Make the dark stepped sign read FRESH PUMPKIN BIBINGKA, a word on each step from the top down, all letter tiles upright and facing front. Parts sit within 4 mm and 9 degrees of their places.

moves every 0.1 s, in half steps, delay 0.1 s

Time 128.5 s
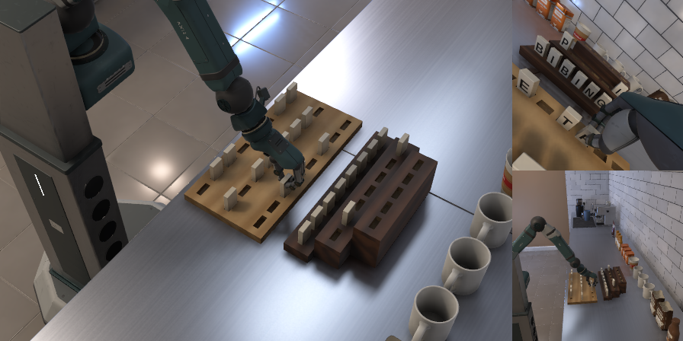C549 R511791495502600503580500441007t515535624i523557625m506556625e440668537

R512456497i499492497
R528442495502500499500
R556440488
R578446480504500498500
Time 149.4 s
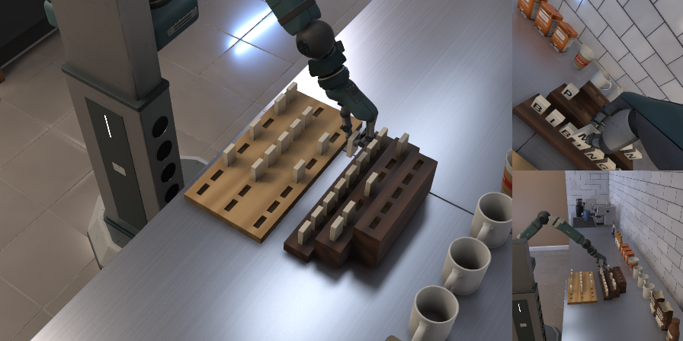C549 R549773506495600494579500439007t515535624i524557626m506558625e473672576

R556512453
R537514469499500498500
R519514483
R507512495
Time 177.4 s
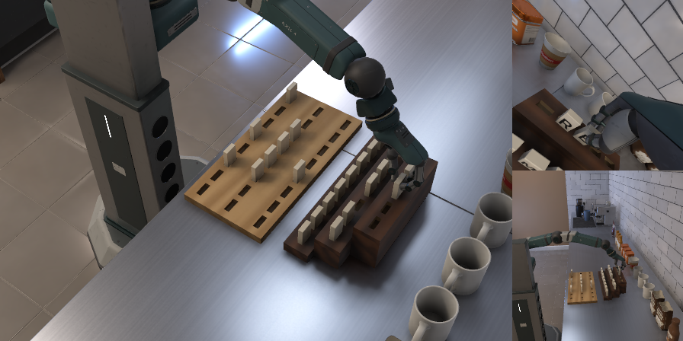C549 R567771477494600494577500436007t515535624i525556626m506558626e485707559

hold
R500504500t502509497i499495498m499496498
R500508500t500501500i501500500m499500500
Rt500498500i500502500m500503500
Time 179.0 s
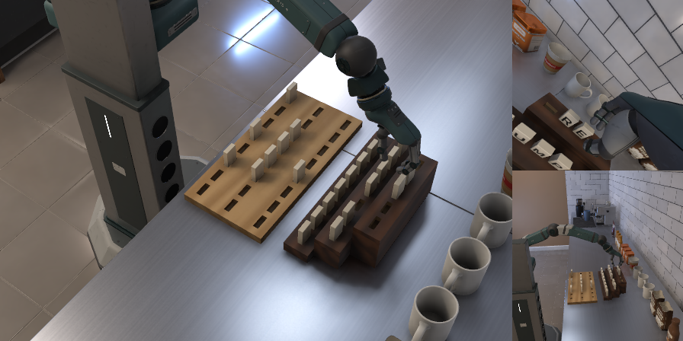C549 R562762484495600493577500437027t515526625i524567625m506567625e481692564

R428516586501498502500
R428526588501496502500
R431532585
R431536585
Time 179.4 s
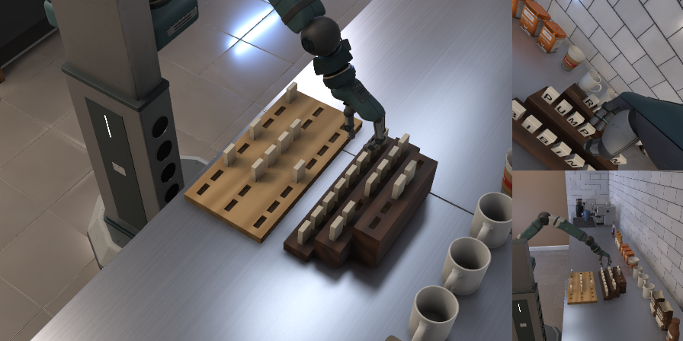C549 R547765501495600492579499438027t515526625i524567625m506567625e471672575

R431538585501498502500
R433540584
R432542582502498504500
R434546581503498503500
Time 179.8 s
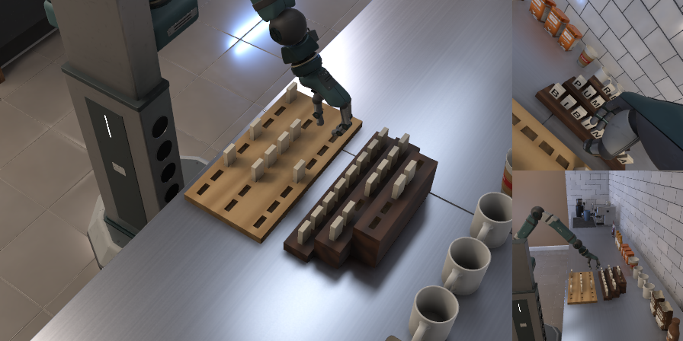C549 R530774521495600492580499439027t515526625i524567625m506567625e463661584

R438546575501498502500
R445544566
R459538552
R476528531503500501500
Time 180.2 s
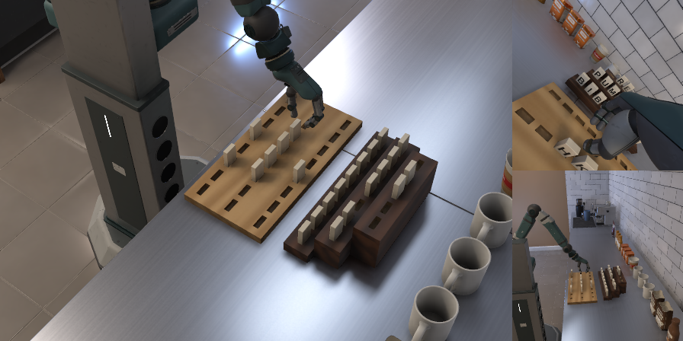C549 R519783535495600492580499440027t515526625i524567625m506567625e460658588

R489518515
R496508506
hold
R500500500
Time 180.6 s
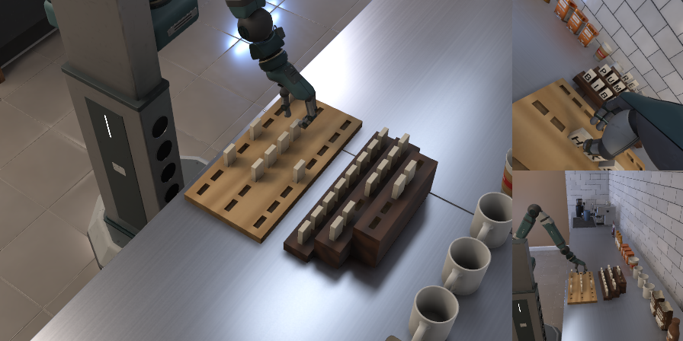C549 R517786537494600493580500440027t515526625i524567625m506567625e461658588

hold
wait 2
R500514500t500506500i500495500m500495500
R500528500
R500532500t500506500i500495500m500495500
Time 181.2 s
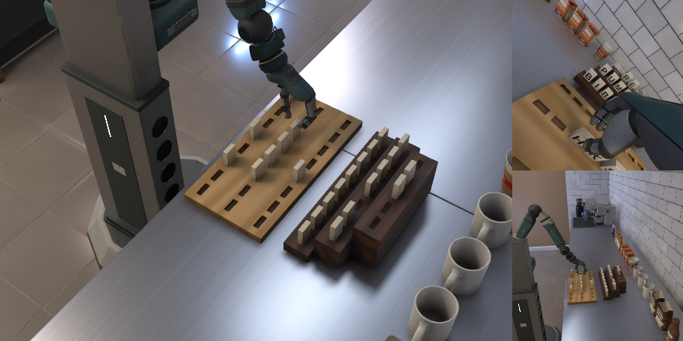C549 R517788537494600493580500440022t515528625i524565625m506565625e461659587

R500526500t500505500i500495500m500495500
Rt500505500i500495500m500495500
R500504500t500505500i500495500m500495500
Rt500501500i500495500m500494500
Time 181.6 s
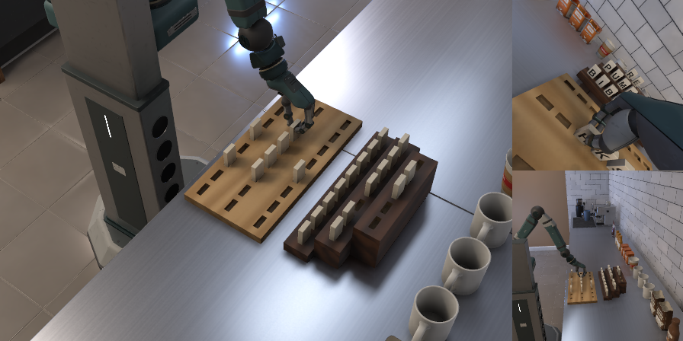C549 R517792537494600493580500440010t515534625i524559626m506559626e464662584

Rt501505498i499498499m500498499
Rt501511496i499496498m500497497
Rt502518493i498495497m500495496
Rt502517494i499493497m500493496
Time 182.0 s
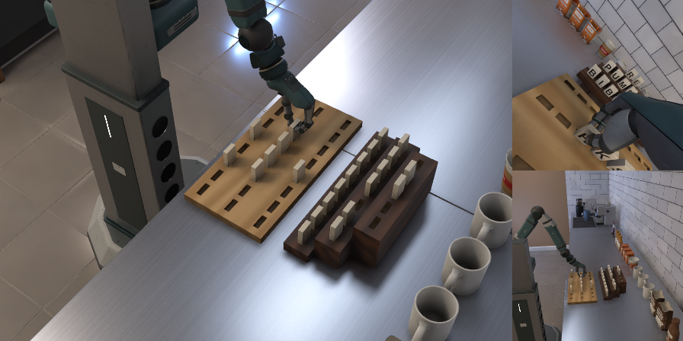C549 R517792537494600493580500440008t515535624i524558625m506558625e464662584

Rt502515495
R500498500
R500490500
R500478500
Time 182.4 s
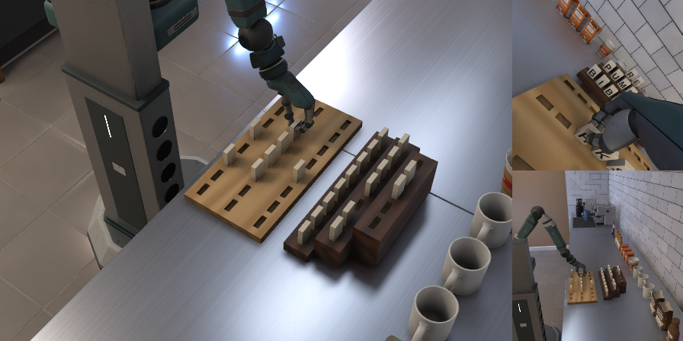C549 R517791537494600493580500440007t515536624i524558625m507558625e464661584

R503458497
R508442492
R517436484
R525442477
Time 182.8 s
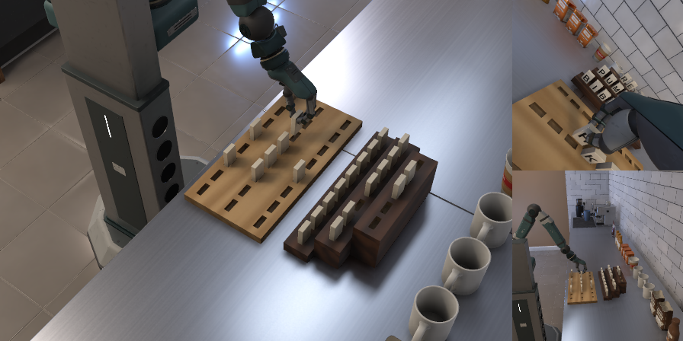C549 R519781535494600493580500440007t515536624i524558625m507558625e459657589

R523460477
R517480484
R510492492
hold
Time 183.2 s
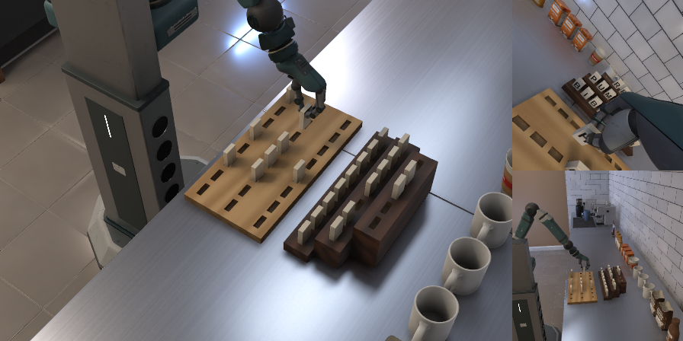C549 R523775532494600493580500440007t515536624i524558625m507558625e458656590

hold
hold
B496500500
B484500500
B468500500
